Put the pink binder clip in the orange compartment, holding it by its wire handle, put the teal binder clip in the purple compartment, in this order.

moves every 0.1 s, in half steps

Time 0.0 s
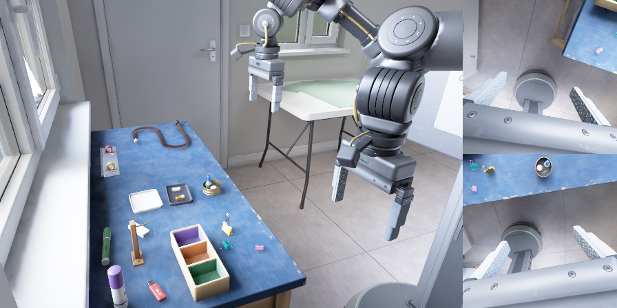C525 R524567471500600500457500590110e562490520 L557585365500600500457500590110e614506342

hold
R500504500 L500504500
R500516500e500516500 L500516500e500516500
R500532500e500532500 L500532500e500532500
R500546500e500546500 L500546500e500546500
R500556500e498550501 L500556500e499552498
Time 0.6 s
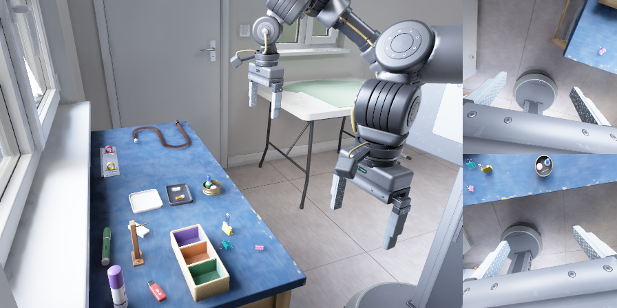C525 R524571471500600500457500590110e562496520 L557589365500600500457500590110e614512341

R500554500e498550501 L500556500e499552498
R500548500e500546502 L500548500e500548498
R500542500e500544500 L500542500e500544500
R502542500e500544500 L502542500e500544500
R502542500e500544500 L502542500e500542500
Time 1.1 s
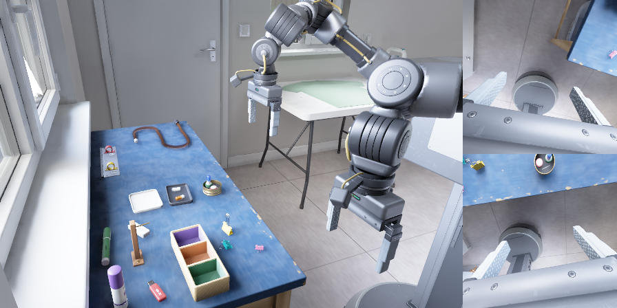C525 R524585471500600500457500590110e562508520 L557603365500600500457500590110e614524341

R500542500e500542500 L500542500e500542500
R500542500e500542500 L500542498e500542500
R500534500e502538499 L500534500e501538502
R502520499e505530497 L500522500e503528503
R500506498
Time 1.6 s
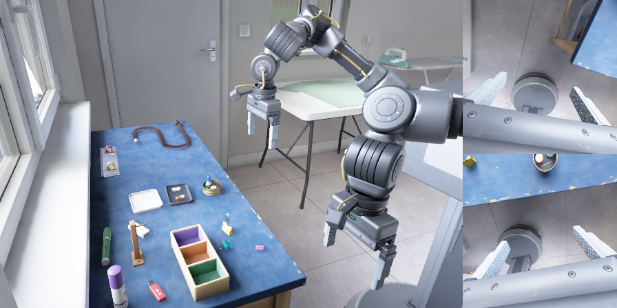C525 R524594471500600500457500590110e562517520 L557612365500600500457500590110e614533341

hold
hold
hold
hold
R503504515499500504460e510496521
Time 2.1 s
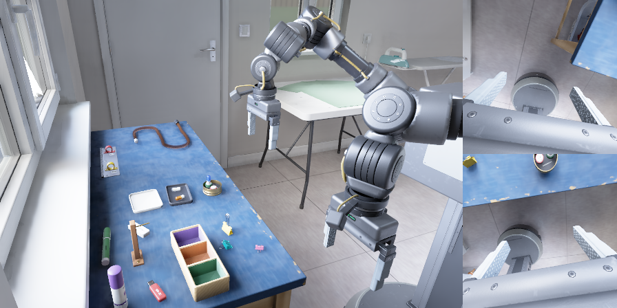C525 R524594471500600500457500590110e562518519 L557612365500600500457500590110e614534342

R506508534496500507460e521494544
R512514562493500513460e532504583
R515518584490498518460e546512611
R519524605488498524460e560532639
R522528616487498528464e576550651
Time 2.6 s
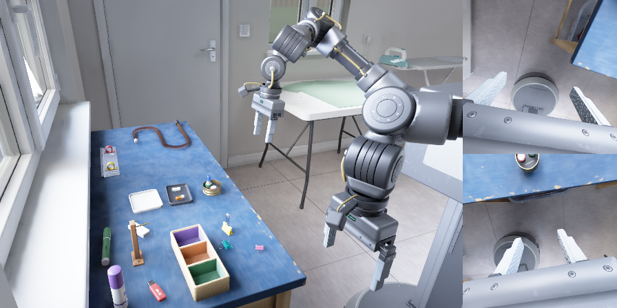C525 R526598488487599494456500590053e572520541 L557612365500600500457500590110e614533342

R523532620485496529500e582586659
R523532612485492529500
R516526573489494520500
R508518537495496513500
R503508515498496508500
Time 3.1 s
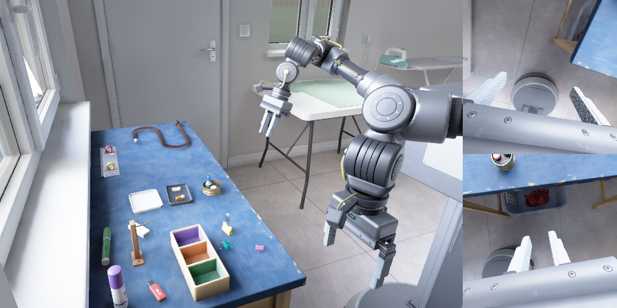C525 R531605510469593482452501588031e587544572 L557612365500600500457500590110e614534342

R503506513499496506500
R504506517499498506500
R504508517497498505500 L501498502
R504508517497498505500e511544515
R504506517499498506500e517534516
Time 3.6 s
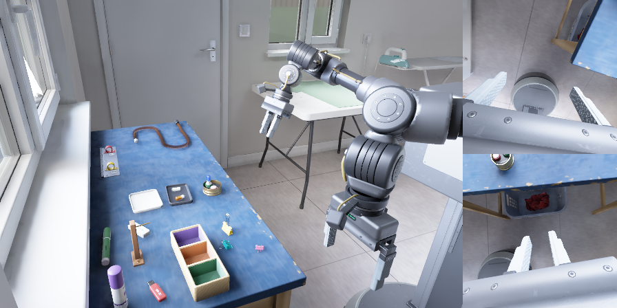C525 R532607514464591478449501586031e589557577 L557612365500600500457500590110e614534341

R505504515499496506500e520522513
R504506511497496505500e519526515
R502506511497496505500e523516516
R503506513499496506500e527504515 L500500502
R505510514497496505500e535506518
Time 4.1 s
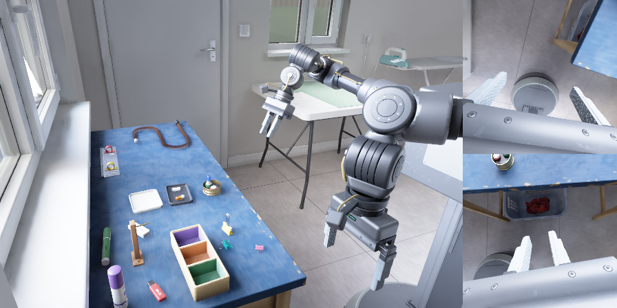C525 R532608517460588475446500584031e595562580 L557612365500600500457500590110e614533341

R506522491491484510500e548496522
R503536460486468517500e553486520
R500538422486460515500e505506503
R493528390492460508500e438542477
R488520368497464503500
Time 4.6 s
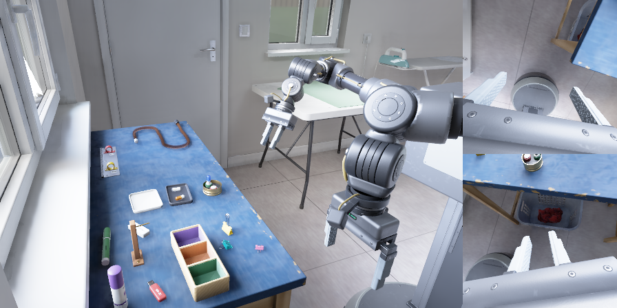C525 R533615507459581459430500571031e596564582 L558612365500600500457500590110e614533342

R484516367500470500500e367592428
R484510367502472499500e361580402
R486506367505474497500e371544392
R486506367507474496500e385506387
R485504369507476496500e403480389
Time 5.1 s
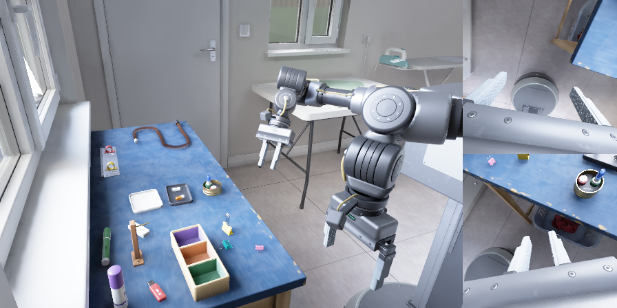C525 R529618471473583451412500548031e565579558 L557612365500600500457500590110e614534342

R483502369507478496500e415462388
R483502371509478498500e428446387
R482502373509478498500e439436381
R482500373509478498500e450430378
R482500373509480498500e459444369
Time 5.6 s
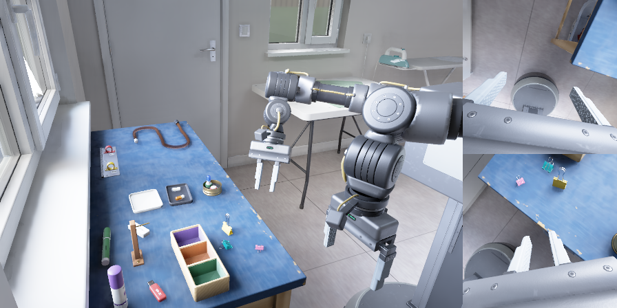C525 R524619438486587453405500530031e547566529 L557612365500600500456500590110e614533342

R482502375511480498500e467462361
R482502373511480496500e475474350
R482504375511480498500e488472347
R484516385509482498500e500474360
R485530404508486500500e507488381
